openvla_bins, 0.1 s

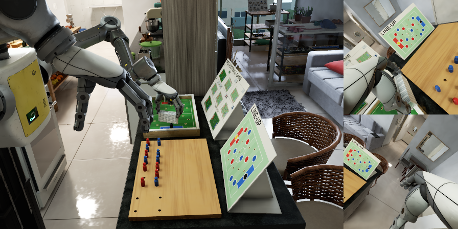R -109 12 533, 4 89 45, 100 -4 -2, 104, tips 9 -10 133, 25 112 135, 7 113 135, -11 113 131. L -16 -6 1314, 4 89 45, -94 -12 32, 80, tips 10 -1 134, 25 -97 136, 7 -98 136, -11 -44 71. Base. Camera 730, -5 -89 -45

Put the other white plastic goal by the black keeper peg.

128 128 128 128 128 128 255 128 128 128 128 128 128 128 128 128 128 128 128 129 127 137 127 115 122 161 128 128 128 128 128 128 128 128 128 128 128 128 128 128 128
